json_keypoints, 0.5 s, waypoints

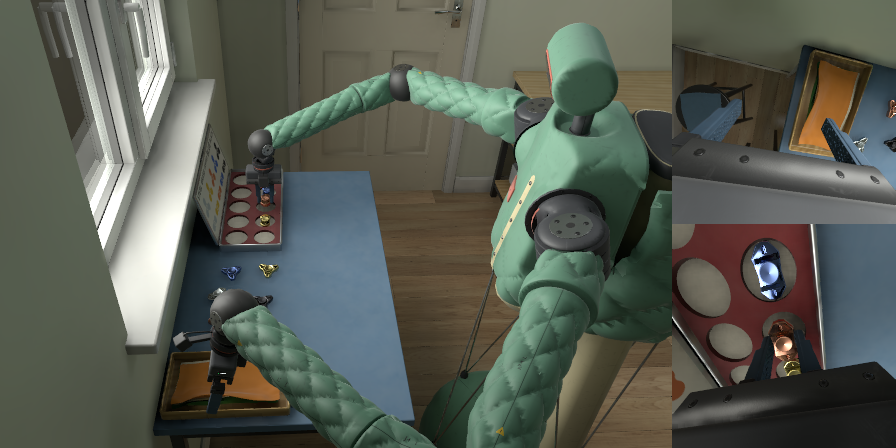R 856 -364 48, 0 0 -100, -98 -21 0, 30. L 748 475 212, 26 5 -97, 20 -98 0, 110. Base. Camera 427 1175 1217, 10 -77 -63, -99 -14 2
{"right": {"points": [856.1, -364.7, 168.5, 880.5, -359.4, 48.5, 832.0, -369.6, 48.4]}, "left": {"points": [717.5, 469.2, 328.3, 761.1, 411.3, 212.6, 735.6, 538.8, 212.3]}, "base": [0.0, 0.0, 0.000]}

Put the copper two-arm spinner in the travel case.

{"right": {"points": [855.8, -365.0, 155.8, 875.5, -360.9, 35.9, 836.4, -368.9, 35.8]}, "left": {"points": [717.3, 469.1, 328.4, 761.0, 411.2, 212.8, 735.5, 538.7, 212.4]}}
